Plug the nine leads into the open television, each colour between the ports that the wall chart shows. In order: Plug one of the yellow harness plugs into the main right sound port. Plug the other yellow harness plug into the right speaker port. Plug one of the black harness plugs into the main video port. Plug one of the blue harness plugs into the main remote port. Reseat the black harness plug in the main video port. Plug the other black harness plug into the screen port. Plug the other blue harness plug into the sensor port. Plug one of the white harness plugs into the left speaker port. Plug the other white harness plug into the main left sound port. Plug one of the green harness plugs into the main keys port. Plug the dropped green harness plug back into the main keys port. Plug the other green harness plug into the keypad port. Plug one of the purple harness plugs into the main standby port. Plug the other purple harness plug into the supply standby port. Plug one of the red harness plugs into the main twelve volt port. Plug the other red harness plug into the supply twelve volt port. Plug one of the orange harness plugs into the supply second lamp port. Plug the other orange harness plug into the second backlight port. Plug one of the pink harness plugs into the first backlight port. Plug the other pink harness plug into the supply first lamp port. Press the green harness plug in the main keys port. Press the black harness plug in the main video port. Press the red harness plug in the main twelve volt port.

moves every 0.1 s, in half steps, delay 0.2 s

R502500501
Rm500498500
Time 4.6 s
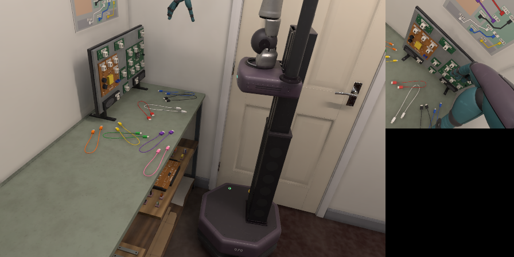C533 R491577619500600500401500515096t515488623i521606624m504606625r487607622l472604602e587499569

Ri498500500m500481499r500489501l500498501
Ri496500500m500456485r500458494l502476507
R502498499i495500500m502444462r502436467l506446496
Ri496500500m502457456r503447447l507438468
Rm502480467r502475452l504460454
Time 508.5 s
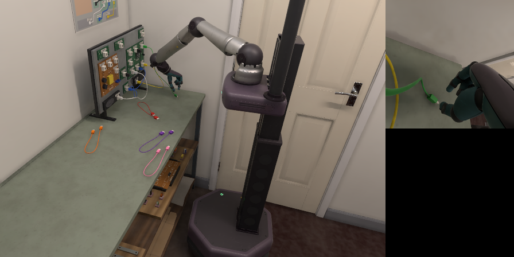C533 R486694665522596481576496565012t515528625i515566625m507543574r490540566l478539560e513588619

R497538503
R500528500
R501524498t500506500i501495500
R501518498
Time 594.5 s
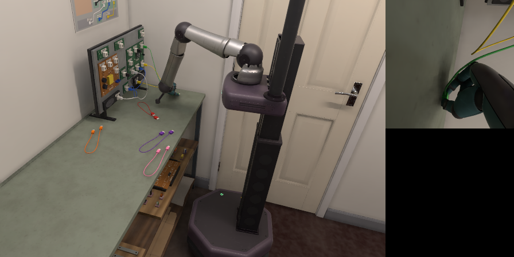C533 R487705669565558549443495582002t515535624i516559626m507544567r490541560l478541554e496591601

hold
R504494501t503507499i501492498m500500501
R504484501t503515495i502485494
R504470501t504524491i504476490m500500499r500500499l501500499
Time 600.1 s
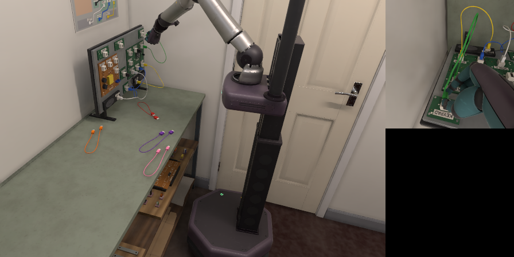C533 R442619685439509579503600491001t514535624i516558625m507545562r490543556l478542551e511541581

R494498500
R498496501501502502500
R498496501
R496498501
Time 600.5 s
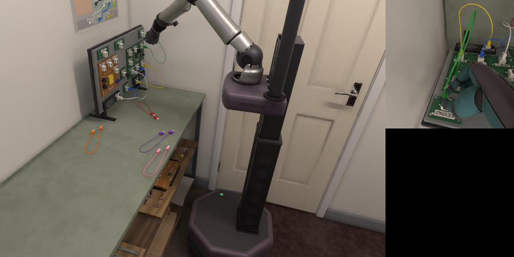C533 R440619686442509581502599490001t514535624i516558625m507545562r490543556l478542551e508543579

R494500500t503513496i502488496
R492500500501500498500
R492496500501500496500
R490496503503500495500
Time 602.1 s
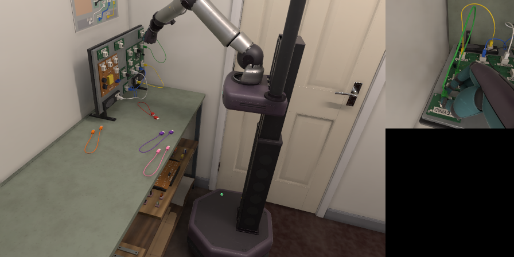C533 R438619686443510581506599492000t517537624i517558626m507545562r490543556l478542551e503548576

R487498500502508499500
R485496500
R484496501
hold
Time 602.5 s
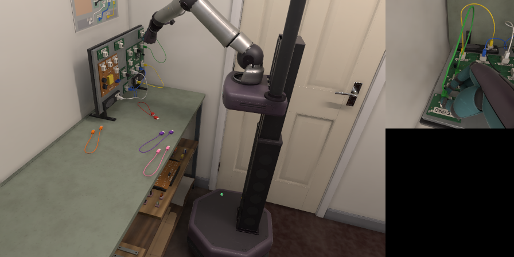C533 R437619686446510583507599492000t517537624i517558626m507545562r490543556l478542551e501550574

R485498506
R487498506
R489498503
hold
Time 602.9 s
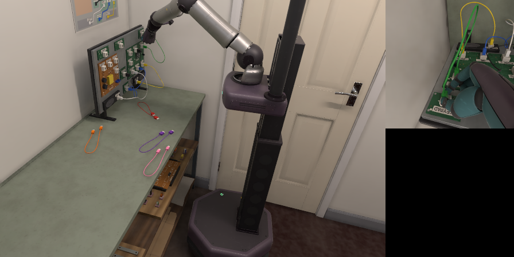C533 R437619686446510584507599492000t517537624i517558626m507545562r490543556l478542551e500551573

hold
hold
hold
hold
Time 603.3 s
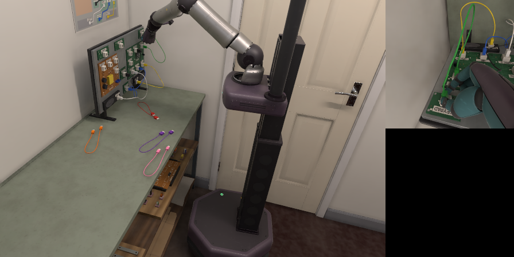C533 R436618686446510584507599492000t517537624i517558626m507545562r490543556l478542551e499551573

R498498501e506494507
R504498501
R506498500
Rt500519493i502479491
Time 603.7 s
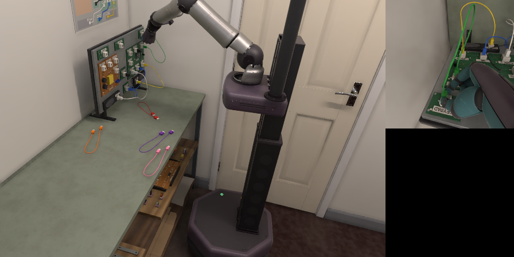C533 R437619686446510584507599492000t517537624i517558626m507545562r490543556l478542551e500551574

R502498501t500507498i500493498
R498498501t501499500i501501500
Rt501497500i501503500
Rt501495500i501505500
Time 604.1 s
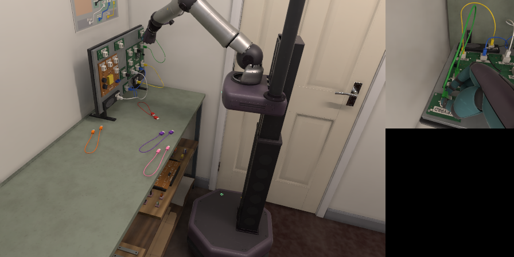C533 R437618686446510583506599492001t516536624i516559626m507545562r490543556l478542551e501550574

Rt499492500i499507499m500499505r500498504l500499501
R506498498m500498507r500499504l500498505
R510498493t498496500i498503500m499499508r500498507l500499504
R514496485m499500506l500499503
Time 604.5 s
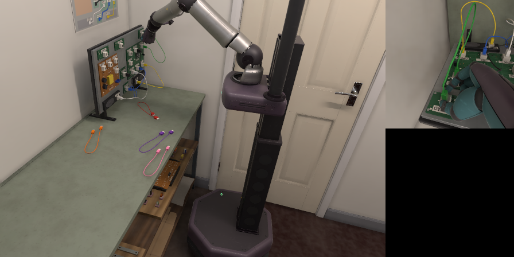C533 R436619686446510583507599492011t517528624i516566625m507544566r490541559l478541553e501550574

R524496470m500500502r500500503l500500502
R535494456m500500502r500500502
R544492445m500500502r500500502
R547492442l501500502
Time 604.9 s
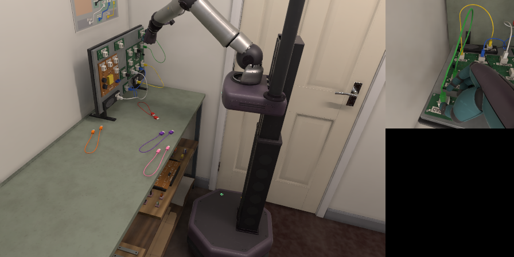C533 R439618683446510583506600492013t515527624i515567626m506543571r490541563l478540557e503546571

R537494458m500500502r500500502
hold
Rl500500501
hold
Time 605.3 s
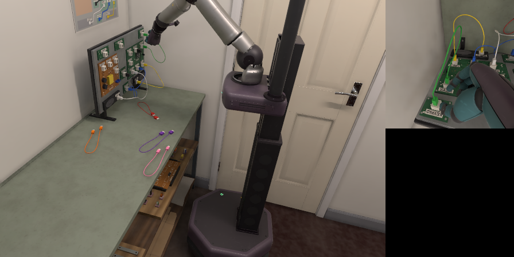C533 R445617675446510583506600492013t515527624i515567626m506543574r490541566l479540558e507540567

R502498499l500499501
hold
R509502487t500497500i500503499
R519512467499502502500
R531524443497508509500i500502500
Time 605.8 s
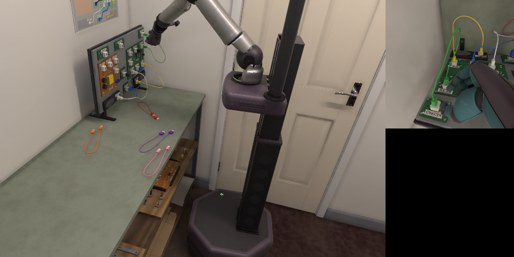C533 R445617675446510583507599492013t515527624i515567626m506543574r490541566l479539559e507540566

R537534422493518519500
R536542410489526526500
R533544407486532531500
R529546408485532534500
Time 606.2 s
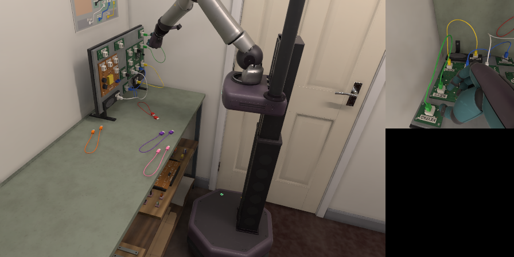C533 R450621666450509586500599490017t515524624i515570625m506543574r490541566l479539560e510537561

R526546411485532534500
R524546413485532534500e504496465
R520548415485532534500e498500465
R519546415485532534500e497502470
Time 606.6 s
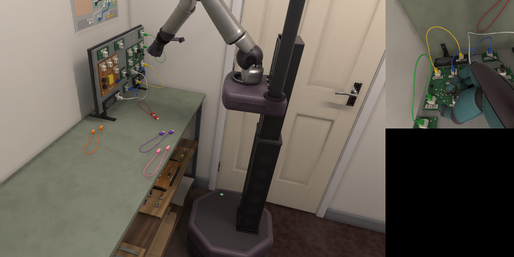C533 R454629651464508593480597484017t515524624i515570626m506543574r490541566l479539560e511535555

R517546416485532534500e498502478
R517546418485534534500
R517546418485534534500
R517546418485532534500
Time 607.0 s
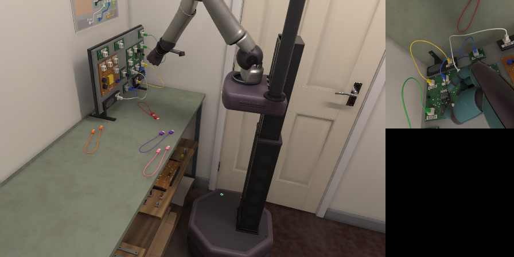C533 R457636638480511597459589482017t515524624i515570626m506543574r490541566l479539560e511535550

R515546418485532534500
R516546420485532534500
R514546421485532534500
R514546421485532534500
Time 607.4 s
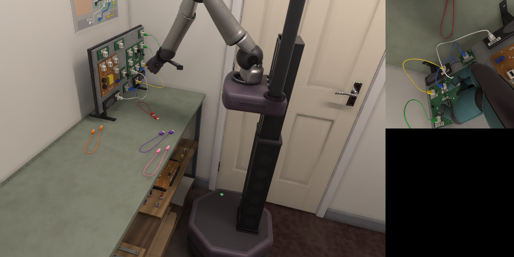C533 R460644624495516599439578484017t515524624i515570626m506543574r490541566l479539560e510536547

R512546421485532534500
R513546423485532534500
R513546423485532534500
R513546423487532533500
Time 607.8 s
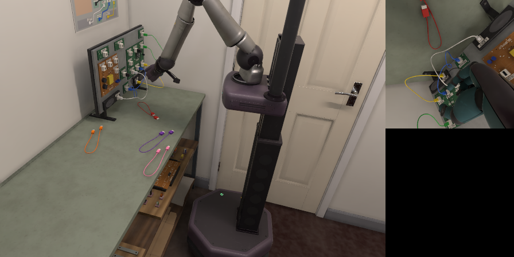C533 R462652611509525596424564491017t515524624i515570626m506543574r490541566l479539560e507539543

R513546423485532534500
R513546423485534534500
R513546425486534536500
R513548423485532534500
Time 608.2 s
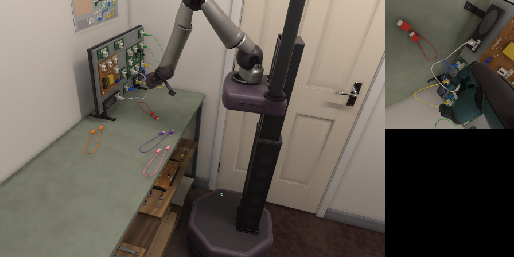C533 R464660598520535591412548501017t515524624i515570626m506543574r490541566l479539560e504543538

R513548425485532534500
R513548423485532534500
R513548425485532534500
R513550425487532533500
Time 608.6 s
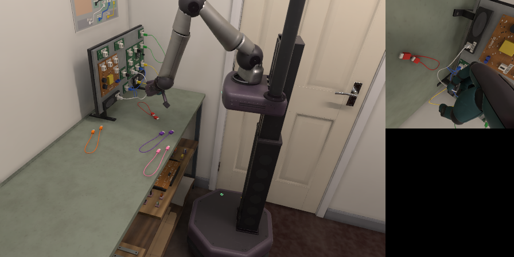C533 R466668586528547583406531515017t515524624i515570626m506543574r490541566l479539560e502549533

R513552425485532534500
R514552423485532534500
R514552423485532534500
R516556422485532534500
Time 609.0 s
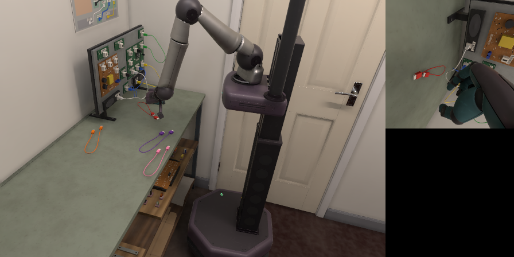C533 R468677573533559574406515530017t515524624i515570626m506543574r490541566l479539560e500555526

R516558420485532534500
R516560422488528529500
R514558429492520521500
R513548444
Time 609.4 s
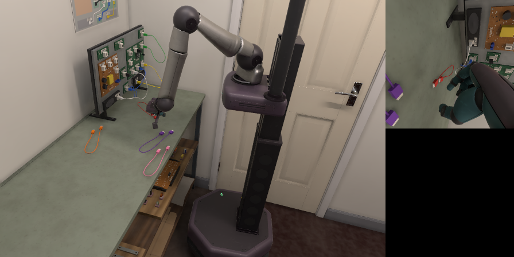C533 R470687559532571562411500546017t515524624i515570626m506543574r490541566l479539560e498562519

R509530468
hold
hold
hold
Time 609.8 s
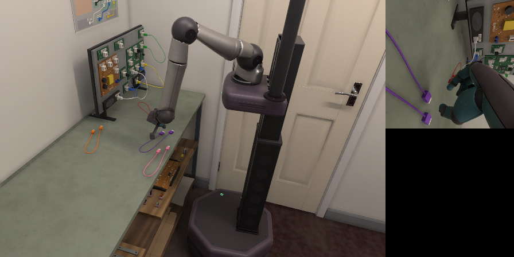C533 R472694550532575559415495552017t515524624i515570626m506543574r490541566l479539560e498568514

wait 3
R501498504
hold
hold
R501514502507502494500
R500530500516504489500e480554497
R500544500524506482500
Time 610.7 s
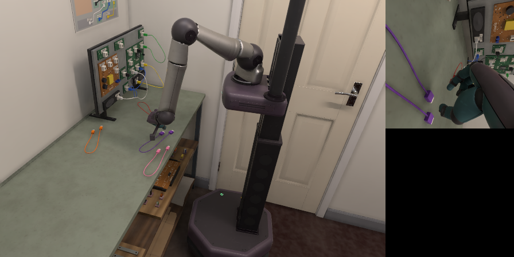C533 R472694550532575558415496552017t515524624i515570626m506543574r490541566l479539560e498569514

R502548499524506482500
R502546501519504486500
R504540501t500505500i500495500
R504528501
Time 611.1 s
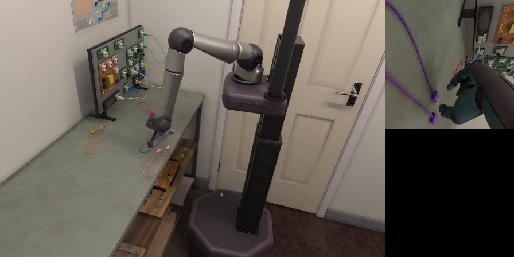C533 R472701551540564565416497554017t515524624i515570626m506543574r490541566l479539560e494581513

R502514501i500494500
Rt500504500i500494500
Rt501504500i500494500
Ri501493499
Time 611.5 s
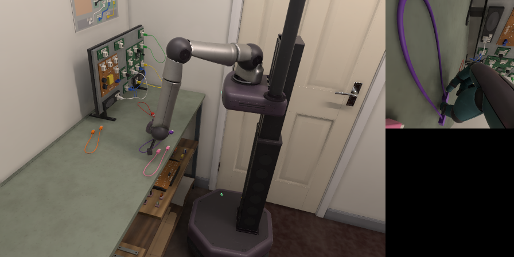C533 R472705550541561567416497554011t514528624i515565626m506543574r490541566l479539560e493586512

Rt501504500i501492499
Rt501504500i501492499
Rt502502500i501495499
R504494501t502507498i502491497m500500499r500500498l500500499
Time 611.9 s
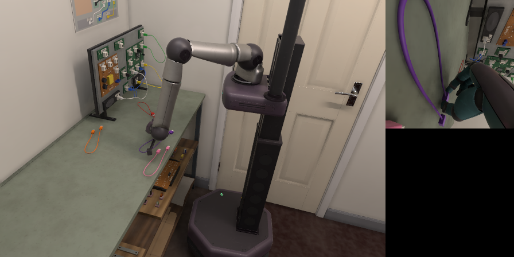C533 R472705551541561567416497554007t514531624i515562626m506543574r490541566l479539560e493586512

R505486503t502511496i502487495m500500497r500500497l501500497
R502470501t502512496i502487495
R503460503t501509497i501492497m500500497r500500497l501501497
R501466502t501506499i501496499m500500497r500500497l501500497
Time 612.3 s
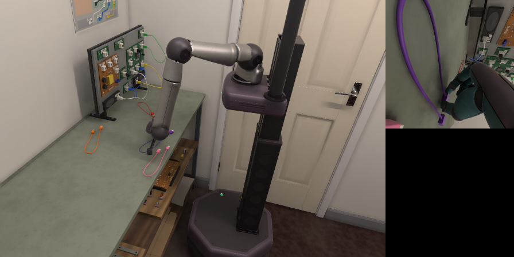C533 R472704551541562567416497554005t514531624i516559626m506543572r490541564l479539558e494584512

R502478501m500500497
Rm500500497r499500497l500501498
Rm500500497r499501498
hold
